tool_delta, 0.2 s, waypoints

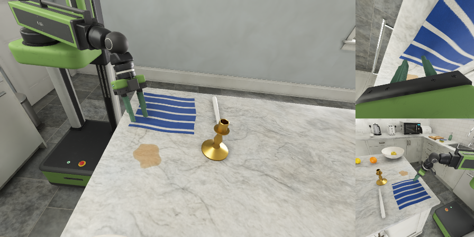R -113 405 487, 29 89 -36, 78 0 63, 40. Camera 1352, 5 64 77, 100 -9 0

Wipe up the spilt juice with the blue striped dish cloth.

R506500509500512500500
